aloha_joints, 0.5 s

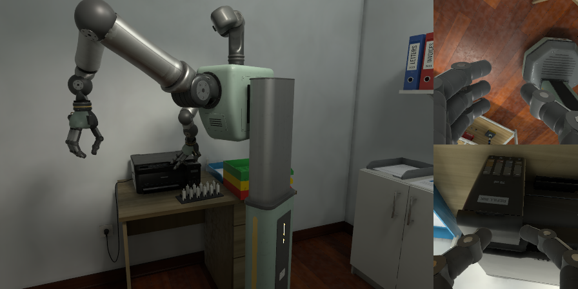R joints 104 6 -133 115 -75 -21 132, 486 -165 185, 39 -36 -85, 43 88 -18, 28, tips 0 -24 145, 23 102 129, 0 22 147, -23 102 129. L joints -1 121 -4 122 -69 23 -145, 376 468 371, -1 0 -100, 0 -100 0, 31, tips 0 25 145, 23 -23 146, 0 -24 147, -23 -23 146. Torso joints 818. Base. Camera -594 919 582, 62 -76 -19, -77 -63 -1
[-0.012, 2.112, -0.076, 2.129, -1.198, 0.408, -2.524, 0.24, 0.000, 0.025, 0.145, 0.023, -0.023, 0.146, 0.000, -0.024, 0.147, -0.023, -0.023, 0.146, 1.813, 0.107, -2.320, 2.011, -1.302, -0.360, 2.296, 0.22, 0.000, -0.024, 0.145, 0.023, 0.102, 0.129, 0.000, 0.022, 0.147, -0.023, 0.102, 0.129, 0.818, 0.000, 0.000, 0.000]

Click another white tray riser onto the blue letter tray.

[-0.010, 2.114, -0.074, 2.130, -1.200, 0.412, -2.522, 0.24, 0.000, 0.025, 0.145, 0.023, -0.023, 0.146, 0.000, -0.024, 0.147, -0.023, -0.023, 0.146, 1.617, -0.135, -2.342, 1.823, -1.331, -0.371, 2.409, 0.22, 0.000, -0.023, 0.145, 0.023, 0.102, 0.129, 0.000, 0.022, 0.147, -0.023, 0.102, 0.129, 0.816, 0.000, 0.000, 0.000]
